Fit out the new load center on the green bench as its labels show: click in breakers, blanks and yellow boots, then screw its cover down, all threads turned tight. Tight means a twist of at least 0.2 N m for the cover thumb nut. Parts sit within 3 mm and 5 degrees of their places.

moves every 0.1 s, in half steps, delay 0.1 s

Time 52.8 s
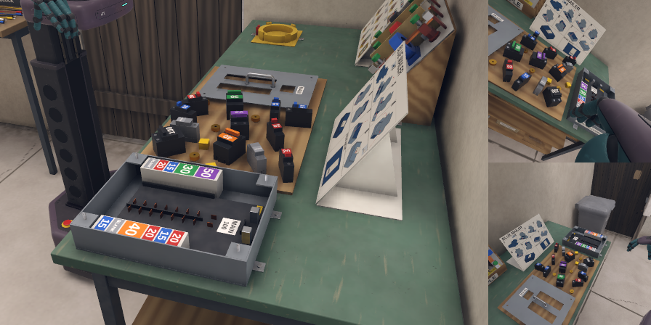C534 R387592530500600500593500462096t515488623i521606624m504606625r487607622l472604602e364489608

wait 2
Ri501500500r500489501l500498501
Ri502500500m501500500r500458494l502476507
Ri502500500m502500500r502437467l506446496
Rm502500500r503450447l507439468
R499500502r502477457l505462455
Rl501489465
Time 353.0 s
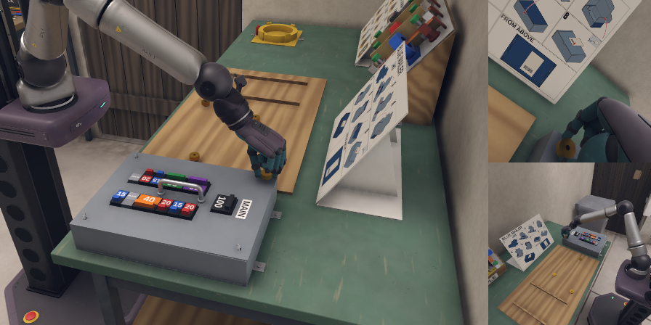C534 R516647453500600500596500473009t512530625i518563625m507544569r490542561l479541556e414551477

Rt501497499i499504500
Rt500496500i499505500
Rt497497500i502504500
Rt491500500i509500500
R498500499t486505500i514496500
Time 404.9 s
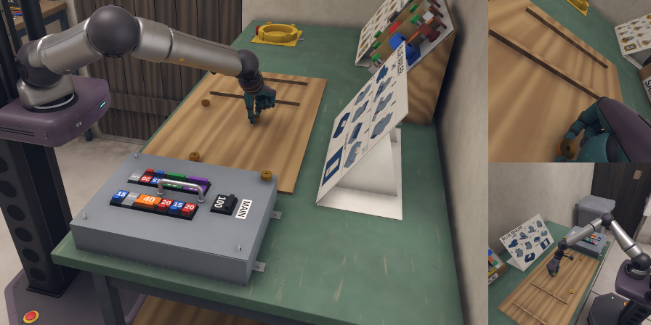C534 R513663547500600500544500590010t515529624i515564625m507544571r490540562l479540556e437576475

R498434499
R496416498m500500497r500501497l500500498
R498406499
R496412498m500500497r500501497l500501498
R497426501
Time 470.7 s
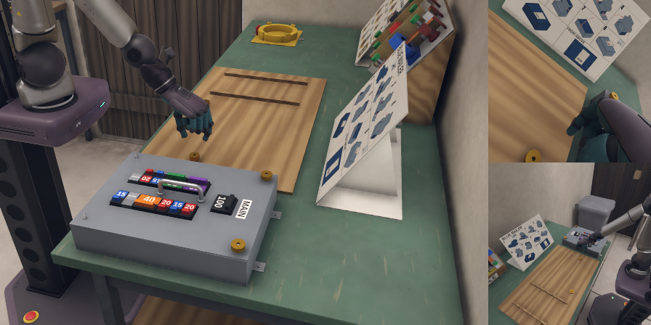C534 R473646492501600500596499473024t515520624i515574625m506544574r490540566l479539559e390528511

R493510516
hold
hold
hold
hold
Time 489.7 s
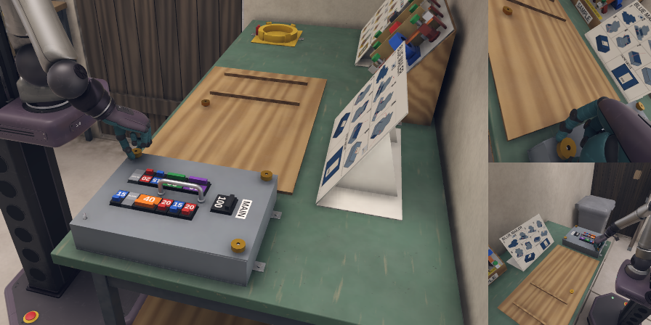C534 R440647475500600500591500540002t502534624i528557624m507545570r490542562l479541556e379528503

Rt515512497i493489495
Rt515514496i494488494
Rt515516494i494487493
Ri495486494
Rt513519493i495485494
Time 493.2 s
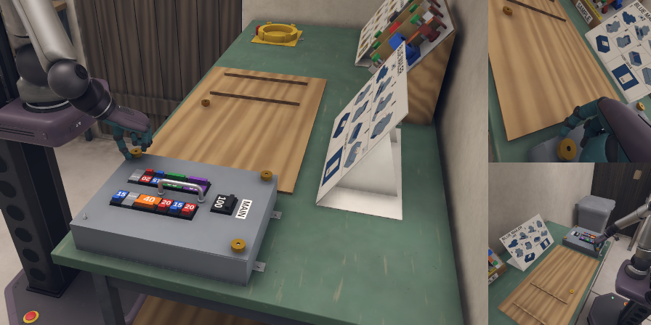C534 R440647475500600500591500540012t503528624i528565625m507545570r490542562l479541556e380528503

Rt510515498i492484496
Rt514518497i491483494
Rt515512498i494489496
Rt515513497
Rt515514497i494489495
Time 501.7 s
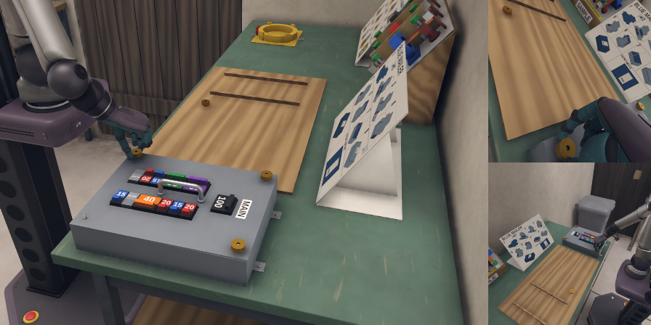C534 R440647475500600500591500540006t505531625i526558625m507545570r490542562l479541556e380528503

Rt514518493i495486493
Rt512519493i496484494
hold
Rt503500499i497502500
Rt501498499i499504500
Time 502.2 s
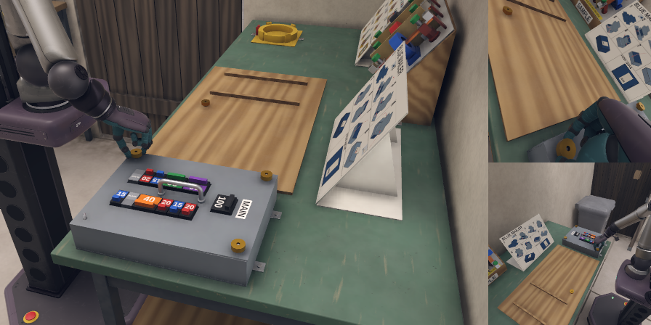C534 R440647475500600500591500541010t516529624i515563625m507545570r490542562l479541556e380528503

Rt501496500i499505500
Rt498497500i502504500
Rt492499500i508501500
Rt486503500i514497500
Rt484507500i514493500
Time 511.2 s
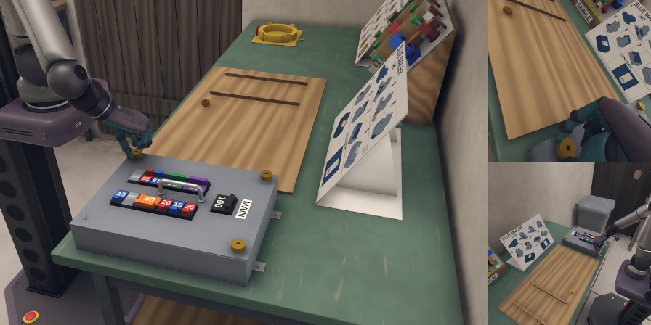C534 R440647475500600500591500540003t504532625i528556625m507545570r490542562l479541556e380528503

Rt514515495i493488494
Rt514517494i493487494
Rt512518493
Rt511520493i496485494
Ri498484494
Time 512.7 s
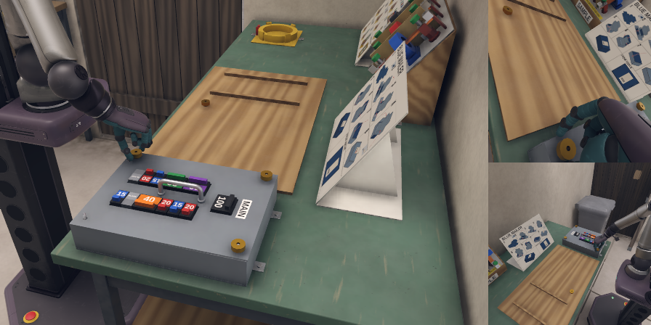C534 R440648475500600500591500540008t500531624i532562625m507545570r490542562l479541556e380528503

Rt514518497i491484494
Rt515512498i493489496
Rt515512498
Rt515513497i494489495
Rt514515495i494488494
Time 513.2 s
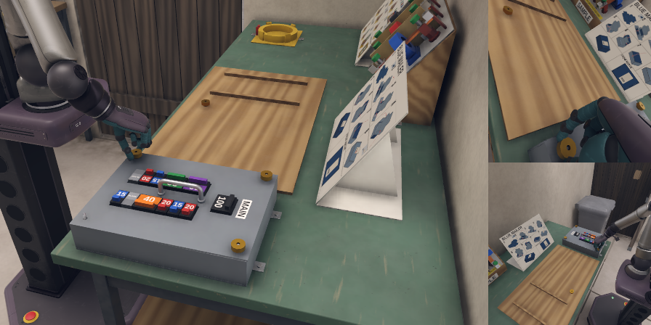C534 R440647475500600500591500540005t504532625i527557625m507545570r490542562l479541556e380528503

Rt513517494i494488494
Rt513518493i494487494
Ri495486494
Rt509520493
Ri499484494
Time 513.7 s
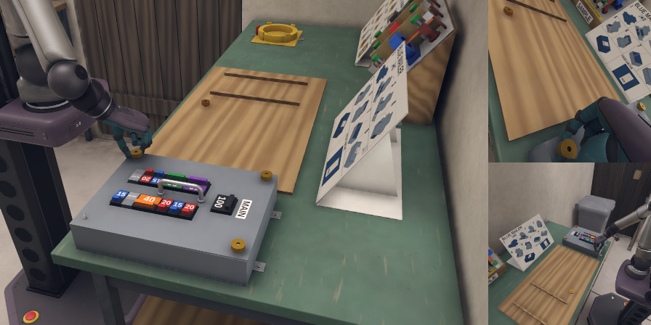C534 R440648475500600500591500541009t516529625i519561625m507545570r490542562l479541556e380528503

Rt499498499i497504500
R499500497t498495499i498507500
Rt496495499
Rt492497500i505503500
Rt486501500i511499500
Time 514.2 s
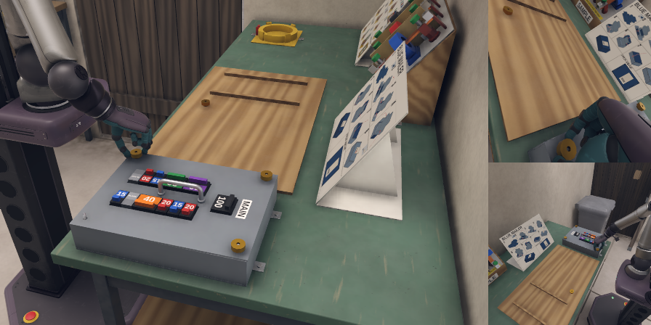C534 R440648475500600500591500541015t518526623i515567625m507545570r490542562l479541556e380528503

Rt484506500i515494500
Rt488508500i512492500
Rt497510500i503491499
Rt507514499i495487497
Rt513517498i491483495
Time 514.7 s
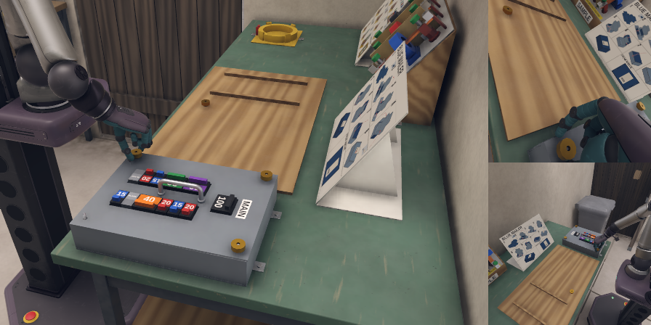C534 R440648475500600500591500540006t500532624i531560625m507545570r490542562l479541556e380528503

Rt515512498i493488496
Rt515512498
Rt516512497i494489495
Rt515514496i494488494
Rt515516495i494487494
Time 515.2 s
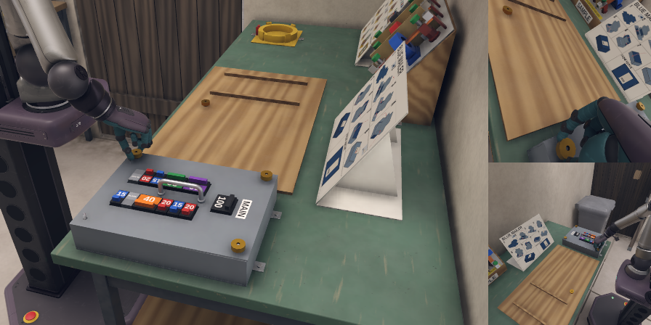C534 R440648475500600500591500540005t505531625i526558625m507545570r490542562l479541556e380528503

Rt514517494i494486494
Rt513518493
Rt512519493i496484494
Rt510520493
Rt503500500i496502500
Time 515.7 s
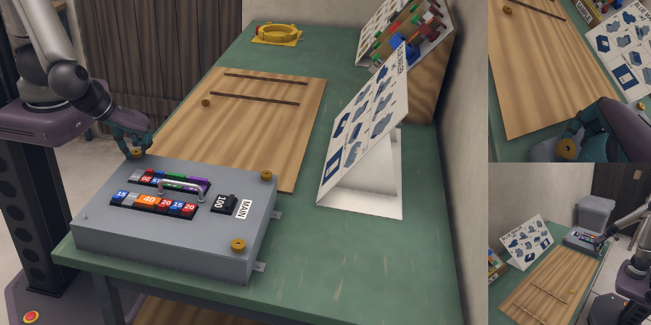C534 R440648475500600500591500541010t513528624i519562625m507545570r490542562l479541556e380528503

Rt501497500i498505500
Rt501496500i499506500
Rt497497499i503504499
Rt490500500i509501500
Rt485505500i514496500
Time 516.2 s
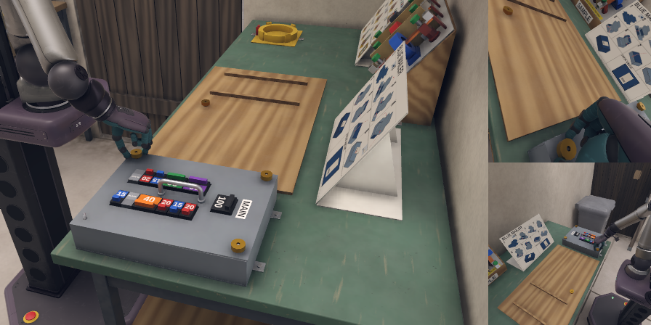C534 R440648475500600500591500541017t516525624i515568625m507545570r490542562l479541556e380528503

Rt485508500i514493500
Rt493509499i507491499
Rt504512499i498488498
Rt512516498i492484496
Rt514517497i492484495
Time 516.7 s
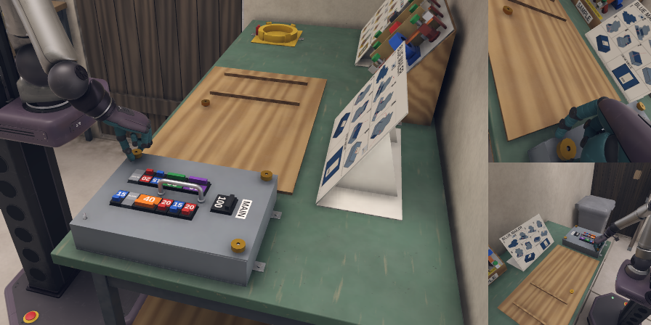C534 R440648475500600500591500540003t500533624i530558624m507545570r490542562l479541556e380528503

Rt515511498i494489495
Ri493489495
Rt515513496i492488494
Rt515514495i493488494
Rt515516494
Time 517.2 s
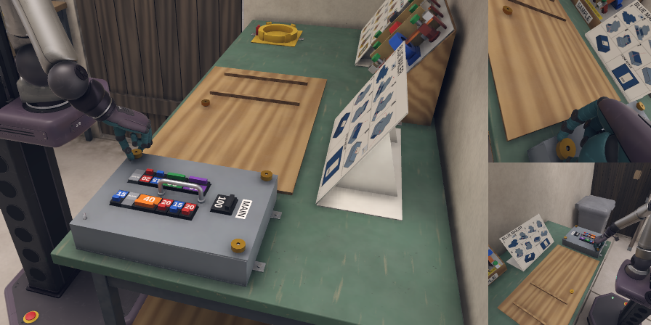C534 R440648475500600500591500541005t505532625i525559625m507545570r490542562l479541556e380528503

Rt514518494i495486494
Rt513519494
Rt512520493i497484494
hold
Rt504498499i497503500
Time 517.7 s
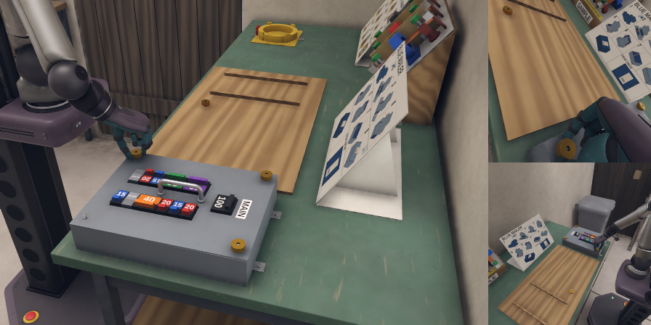C534 R440648475500600500591500541010t513529625i517563625m507545570r490542562l479541556e380528503

Rt503496499i498505500
Rt500496500i500505500
Rt493498500i506502500
Rt486502500i512498500
Rt484507500i515494500
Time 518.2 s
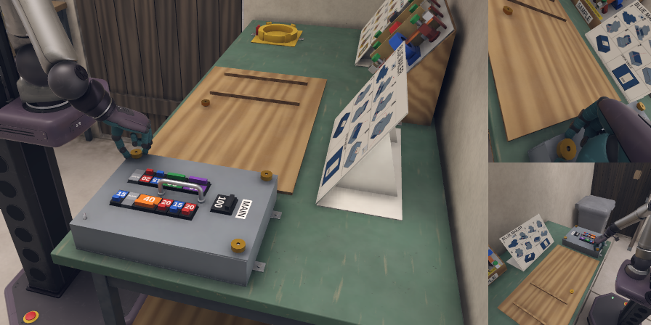C534 R440648475500600500591500541017t515525624i517568625m507545570r490542562l479541556e380528503

Rt489509500i510492500
Rt499511500i501490499
Rt509515498i494485496
Rt513517497i491483494
R499500502t515512498i493488495
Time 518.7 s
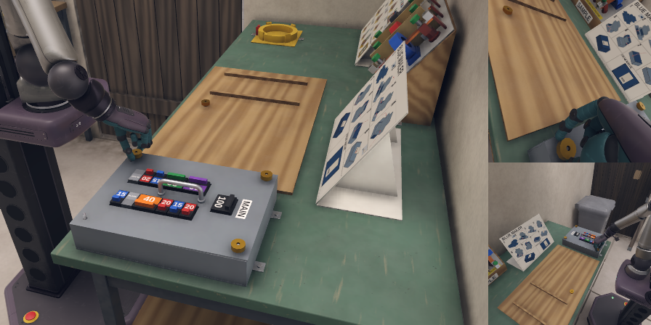C534 R440648475500600500591500540002t501534624i529557625m507545570r490542562l479541556e380528503

Rt515511498
Rt515512497
Rt516514496i494488494
Rt515515495i493487494
Rt515516494i493486493
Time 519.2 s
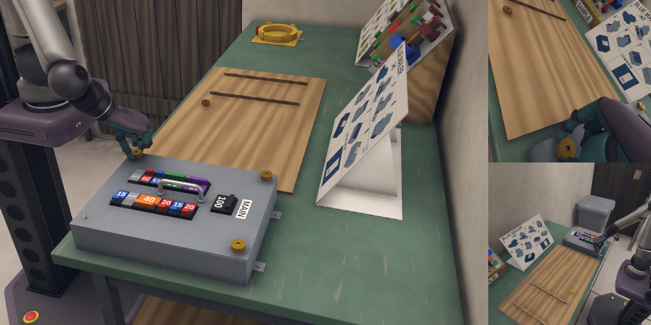C534 R440648475500600500591500540005t504532624i526559625m507545570r490542562l479541556e380528503

Rt515518493
Ri497484493
Ri499483494
Rt502500499i497502500
Rt500496499i498505500
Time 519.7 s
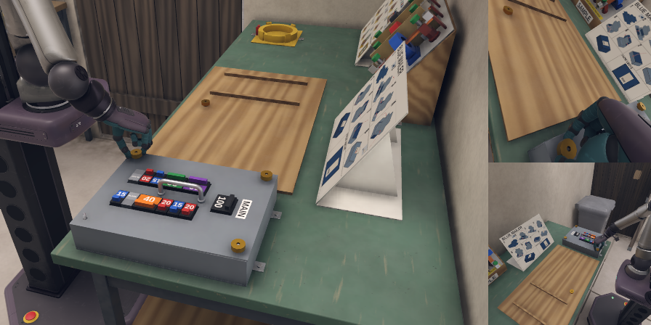C534 R440648475500600500591500541010t517529624i516563625m507545570r490542562l479541556e380528502

Rt499496500i499505500
Rt495497500i504503500
Rt488501500i510499500
Rt484505500i515495500
Rt486508500i513493500
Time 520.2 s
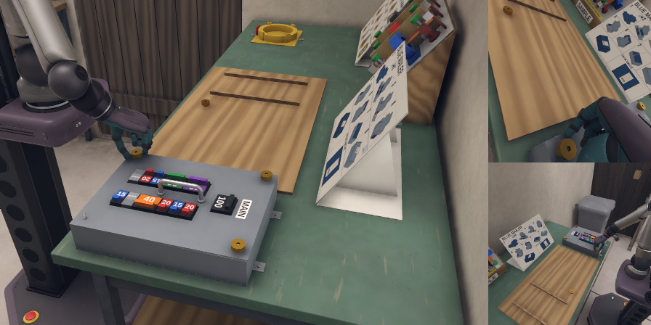C534 R440648475500600500591500540017t512525624i519568625m507545570r490542562l479541556e380528503

Rt495509500i505491499
Rt506513499i497487497
Rt513517498i492483495
Rt516513498i493488496
hold
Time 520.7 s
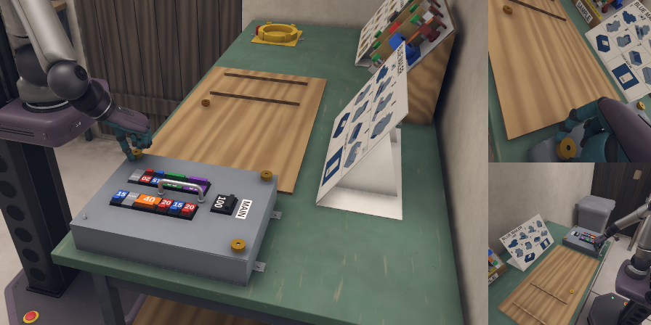C534 R440648475500600500591500540002t502533624i529556624m507545570r490542562l479541556e380528503

Rt514513497i493489495
Rt514514496
Rt514516495i493489494
Rt513517494i493488494
Rt512518493
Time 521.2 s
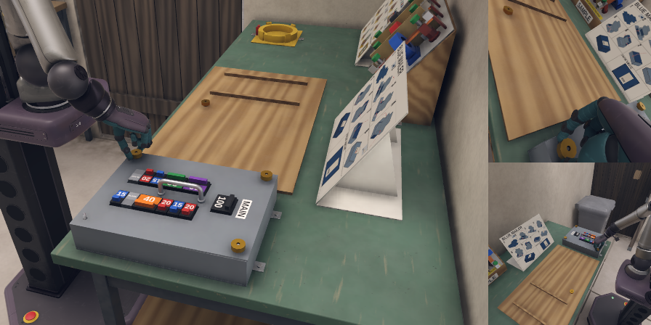C534 R440648475500600500591500541007t508530625i525558625m507545570r490542562l479541556e380528503

Rt510520493i496485494
Rt508520493
Rt501500499i497503500
Rt498497499i498505500
Rt498495499i499507500
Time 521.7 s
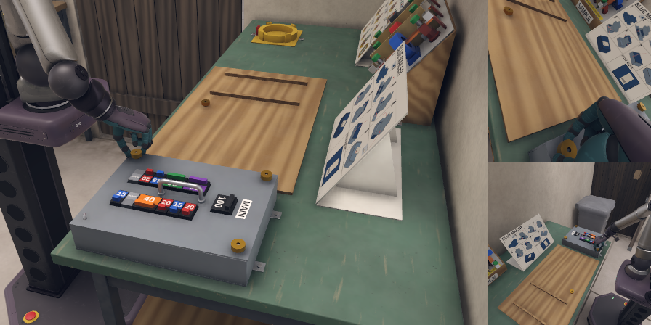C534 R440648476500600500591500541009t520529624i516562625m507545570r490542562l479541556e380528503

Rt495496500i501505500
Rt490499500i507501500
Rt485504500i513496500
Rt485508500i515493500
Rt491509500i509492500
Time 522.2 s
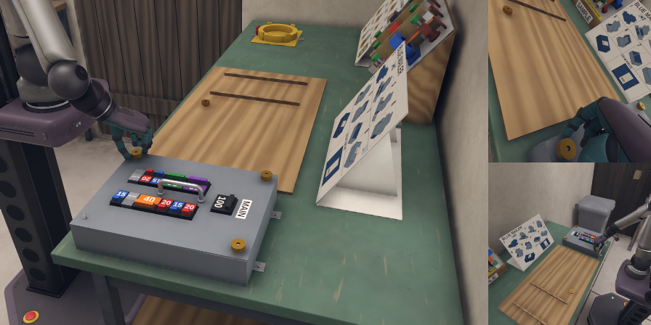C534 R440648475500600500591500540016t508525624i523567625m507545570r490542562l479541556e380528503

Rt502511499i500489498
Rt510515498i492485496
Rt514517497i491484494
Rt515512499i493489496
Rt516512498
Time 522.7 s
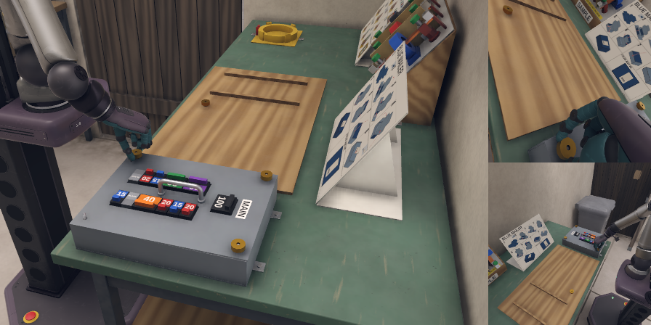C534 R440648475500600500591500540002t501534624i528556624m507545570r490542562l479541556e380528503

Rt515513497i494489495
Rt515515495
Rt514516494i494487494
Rt514518493
Ri496485493
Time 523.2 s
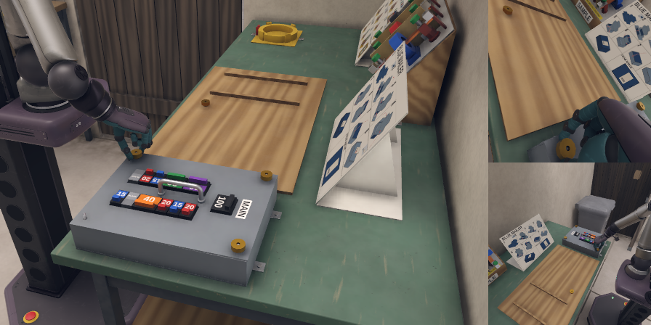C534 R440648475500600500591500541008t508530625i523561625m507545570r490542562l479541556e380528503

Rt511520493i498484494
Ri499483494
Rt503499499i497503500
Rt502496499i498506500
Rt500496500
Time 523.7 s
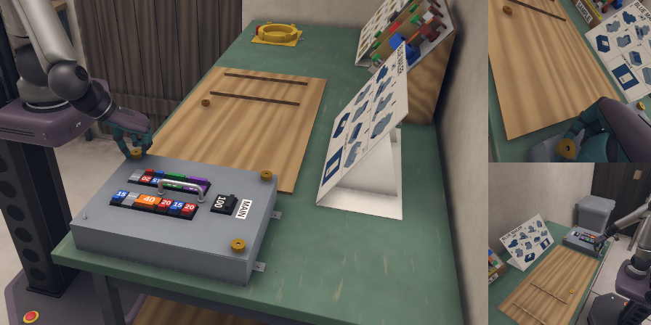C534 R440648475500600500591500541011t516528624i516564625m507545570r490542562l479541556e380528502

Rt495498500i505503500
Rt487502500i511498500
Rt484506500i515494500
Rt488508500i512492500
Rt497510500i503491499
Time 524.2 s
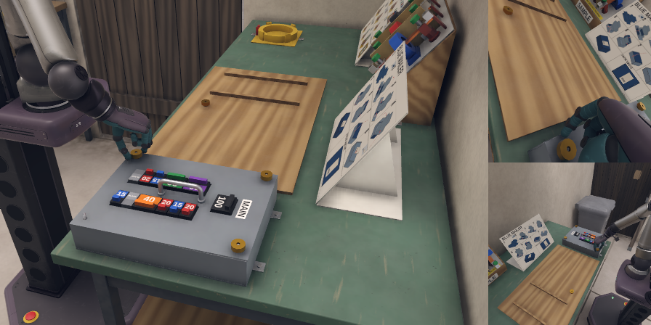C534 R440648475500600500591500541014t505527624i526566625m507545570r490542562l479541556e380528503

Rt507514499i495486497
Rt513517497i491483494
Rt515512498i493488496
Rt515512498
Rt515512497i494489495
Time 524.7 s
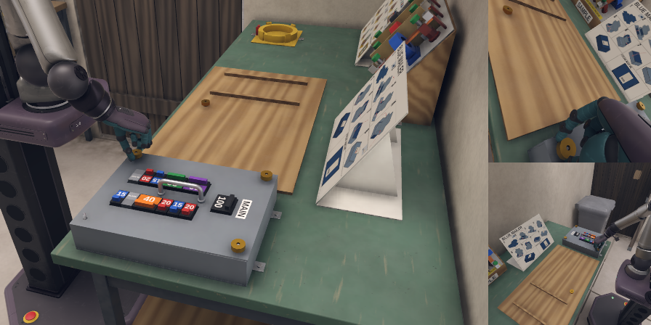C534 R440648475500600500591500540002t502534624i528557625m507545570r490542562l479541556e380528503

Rt515514496i494488494
Rt515515494i494487493
Rt515517494i494486493
Ri494485494
Rt513519493
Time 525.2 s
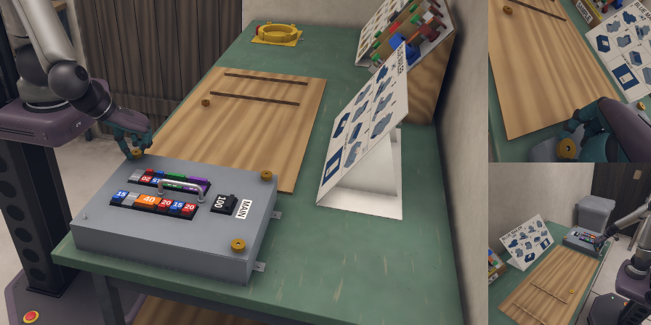C534 R440648475500600500591500541008t508530624i523561625m507545570r490542562l479541556e380528502

hold
Rt505500499i497502500
Rt503497500i498504500
Rt502496500i498505500
Rt497497500i502504500
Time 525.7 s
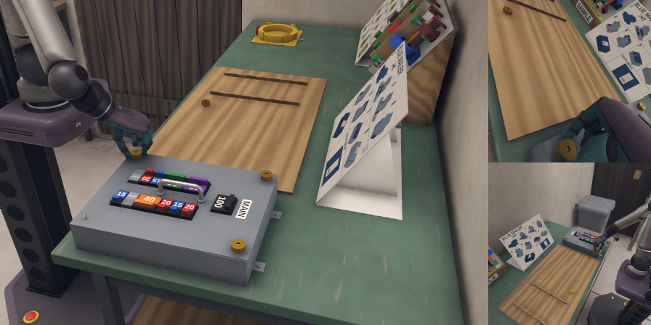C534 R440648475500600500591500541013t517527624i516565625m507545570r490542562l479541556e380528502

Rt490500500i509501500
Rt484505500i514496500
Rt485508500i514492500
Rt493509499i507491499
Rt504512499i498488498
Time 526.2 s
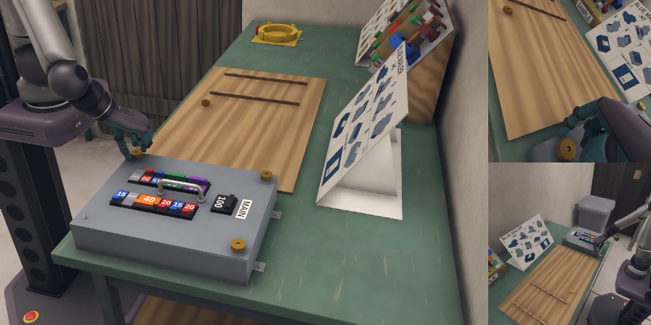C534 R440648475500600500591500540011t502528624i529565626m507545570r490542562l479541556e380528503

Rt512516498i492484495
Rt513517497i491484494
Rt515512498i493489495
Rt515512497i493489495
Rt516513496
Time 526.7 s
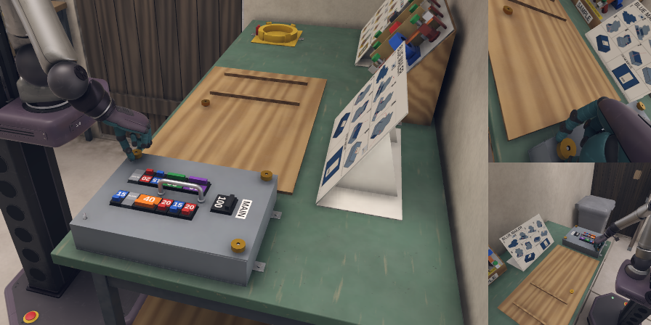C534 R440648475500600500591500540002t502534624i528557625m507545570r490542562l479541556e380528503

Rt515515495i493487494
Rt514517494
Rt513518493i494486493
hold
Rt510520493
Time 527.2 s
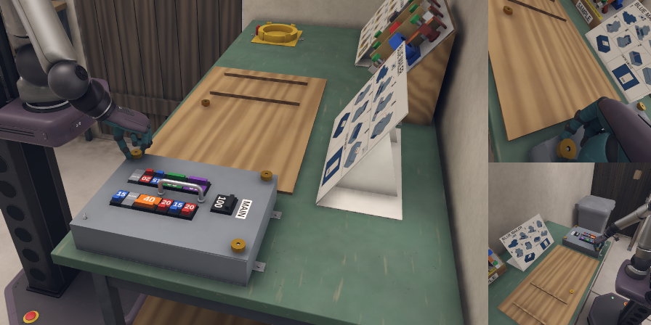C534 R440648475500600500591500541010t512529625i520562625m507545570r490542562l479541556e380528503

Ri500483494
Rt500498499i498503500
Rt499495499i498506500
Rt496495500i500505500
Rt491498500i506503500
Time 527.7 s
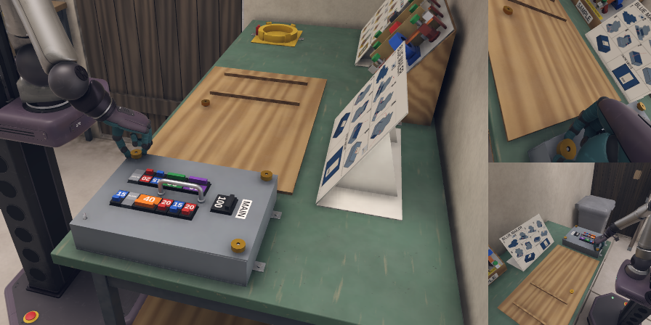C534 R440648475500600500591500541013t519527624i515566625m507545570r490542562l479541556e380528502

Rt485502500i512498500
Rt484507500i515494500
Rt489509500i510492500
Rt500511500i502490499
Rt509515498i493485496
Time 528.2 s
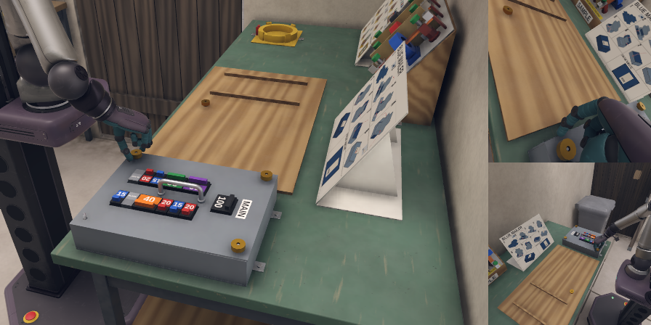C534 R440648475500600500591500540009t500530624i531563625m507545570r490542562l479541556e380528503

Rt514518497i491483494
Rt515512498i493489496
Rt515512498
Rt515513497i494489495
Rt514515495i494488494
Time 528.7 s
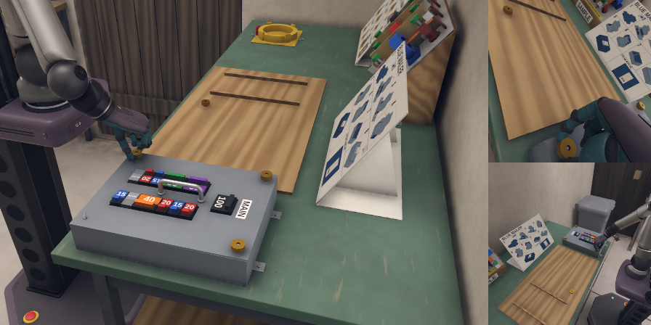C534 R440648475500600500591500540005t505532625i527557625m507545570r490542562l479541556e380528503

Rt513516494i494488494
Rt512518494i494487494
Rt511519493
R501500498i497485494
Rt508520493
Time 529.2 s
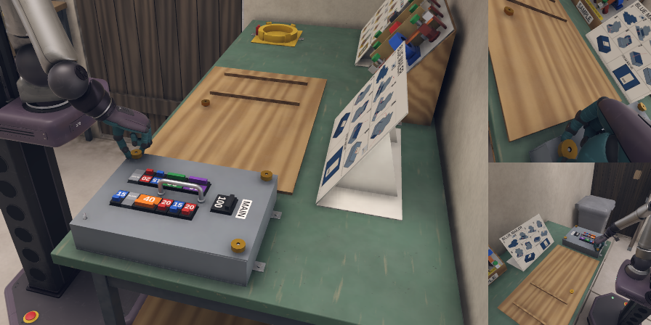C534 R440648476500600500591500541009t513529625i519561625m507545570r490542562l479541556e380528503

Rt502499499i497504500
Rt501496499i498507500
Rt500495499i498507500
Rt495497500i503504500
Rt488501500i510500500
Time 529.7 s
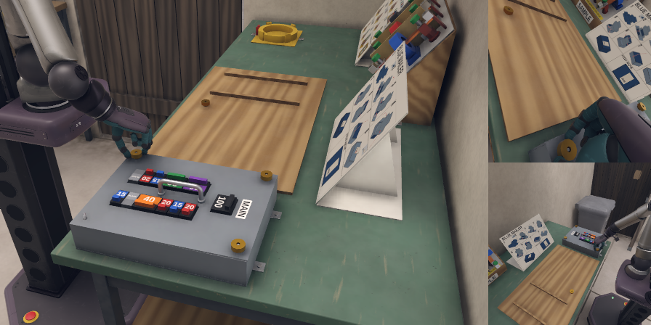C534 R440648475500600500591500541015t517526623i515567625m507545570r490542562l479541556e380528502

Rt484505500i515495500
Rt486508500i513493500
Rt495509500i505491500
Rt505513499i496487498
Rt512517498i491483495
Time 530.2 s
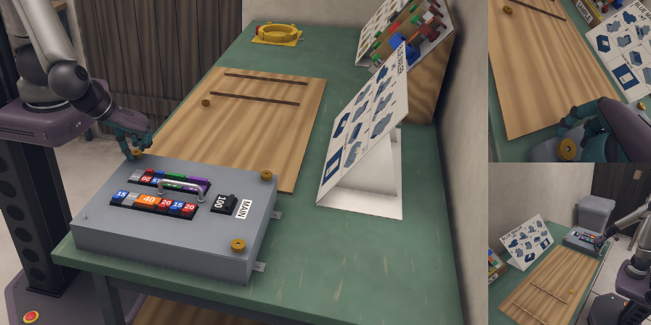C534 R440648475500600500591500540007t499531624i531561625m507545570r490542562l479541556e380528502

Rt516513499i493488496
Rt515512498
Rt515513497i494489495
Rt515514496
Rt514515495i493488494
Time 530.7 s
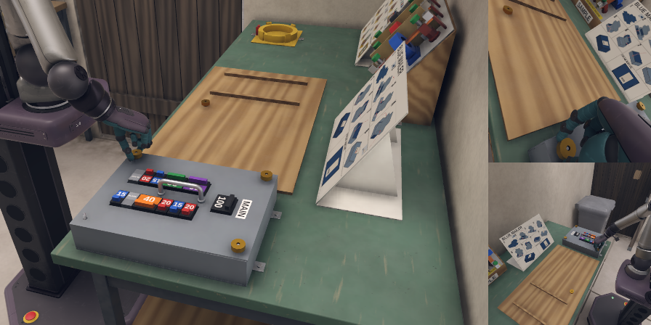C534 R440648475500600500591500540005t504532625i527558625m507545570r490542562l479541556e380528503

Rt515517494
Rt514518493i494486493
Ri496485494
Rt511520493
Rt506500500i496503501
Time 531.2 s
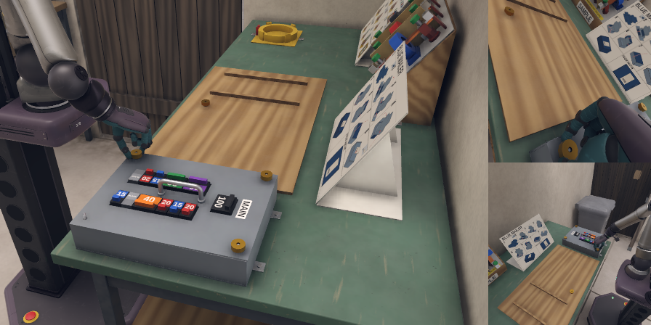C534 R440648476500600500591500541009t511529624i519561625m507545570r490542562l479541556e380528503

Rt506498500i497506500
Rt505496500i497507500
Rt500498499i501504499
Rt492500500i508501500
Rt485504500i513497500
